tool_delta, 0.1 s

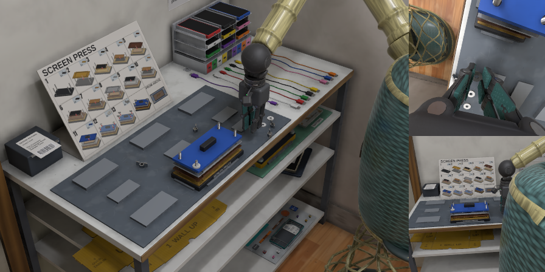R 146 1051 1496, 0 100 0, -79 0 61, 17. Base. Camera 1107, 0 59 81, 100 0 0

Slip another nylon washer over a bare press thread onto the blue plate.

R529498461500500500483 B500500500
